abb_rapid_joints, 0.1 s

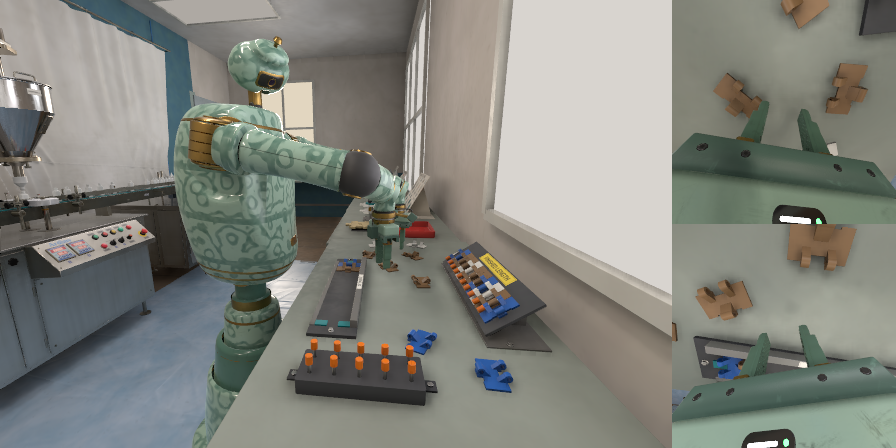R joints 84 10 -101 92 106 -93 -92, 419 6 54, 0 0 -100, 41 -91 0, 42. L joints 84 46 -101 99 104 -86 -28, 465 235 41, -1 0 -100, -94 33 1, 42. Torso joints 363. Base. Camera 405 -893 365, -13 97 -21, 99 13 -2
T_ROB_R: MoveAbsJ [84.4,10.5,-100.6,92.2,106.0,-93.1,-92.1], vmax, fine, tool0;
T_ROB_R: g_MoveTo 41.6;
T_ROB_L: MoveAbsJ [84.5,45.6,-101.3,99.0,103.9,-86.2,-28.3], vmax, fine, tool0;
T_ROB_L: g_MoveTo 41.6;
Set_torso [363.1];
Set_base [0.0,0.0,0.0];

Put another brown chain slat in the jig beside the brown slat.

T_ROB_R: MoveAbsJ [82.3,0.3,-99.8,81.8,105.6,-93.1,-94.5], vmax, fine, tool0;
T_ROB_L: MoveAbsJ [83.4,46.9,-98.4,88.4,106.9,-86.5,-45.7], vmax, fine, tool0;
Set_base [0.0,-0.1,0.0];
